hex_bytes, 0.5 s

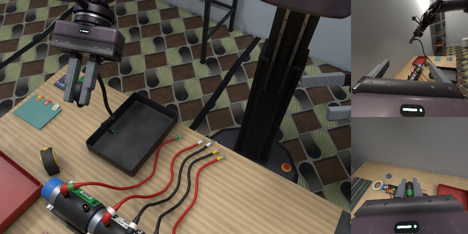R -167 421 370, -19 56 -81, -97 0 24, 17. L 239 410 362, -100 7 -2, 1 39 92, 110. Camera 875, 0 79 61, 100 0 0

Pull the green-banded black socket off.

7EA8187DB80F8097F8FFF8008008027FF800800000
